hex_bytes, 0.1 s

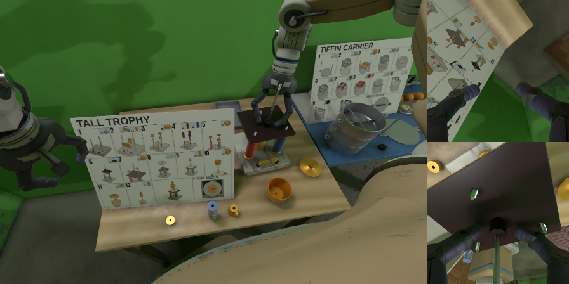R 170 445 406, -11 93 -35, 96 1 -27, 40, tips 0 -28 146, 0 28 146. L -302 354 188, -18 98 11, -52 1 -85, 45, tips 0 31 146, 0 -30 146. Base. Camera 625, 0 81 59, 100 0 0

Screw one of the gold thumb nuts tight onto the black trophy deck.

7B57FD74080C810838AFC800800800800800800800800800800800800A40800800800800800800800800800
